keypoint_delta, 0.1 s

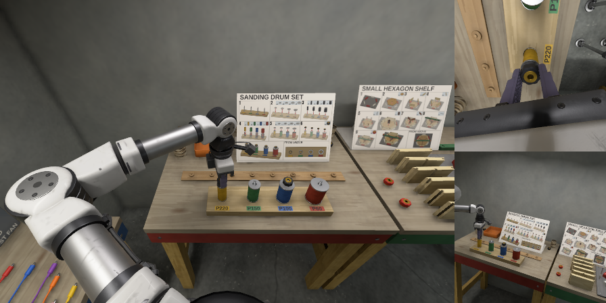R -17 503 432, 0 100 0, 24 0 -97, 29. Base. Head 0 41. Camera 634, 0 66 75, 100 0 0

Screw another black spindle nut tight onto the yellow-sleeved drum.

R498499501516500471483500527 B500500500 E500500
